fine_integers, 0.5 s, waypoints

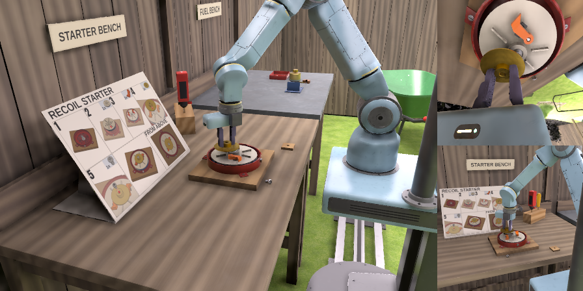R 454 212 946, 1 0 -100, -71 -70 -1, 25. Base. Camera 143 1108 1351, 33 -85 -41, -94 -35 -3
45410,21196,94571,-28918,12084,-103,2504,0,0,0

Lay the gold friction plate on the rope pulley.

44140,18741,93835,-28946,12100,-60,0,-1,-9,1
